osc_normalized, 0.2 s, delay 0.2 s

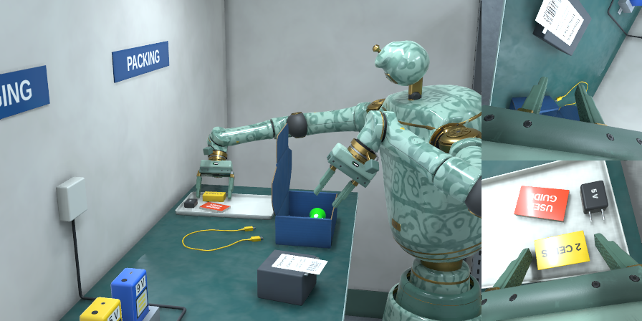R 669 -362 23, 20 54 -82, 94 -34 0, 100. L 475 270 208, 56 -14 -82, 79 -21 58, 45. Base. Camera 928 1571 670, -17 -95 -26, -98 19 -2

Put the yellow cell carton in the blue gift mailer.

[-0.002, 0.003, -0.003, 0.000, 0.000, 0.000, -0.31, 0.000, 0.000, 0.000, 0.000, 0.000, 0.000, 0.18, 0.000, 0.000, 0.000]
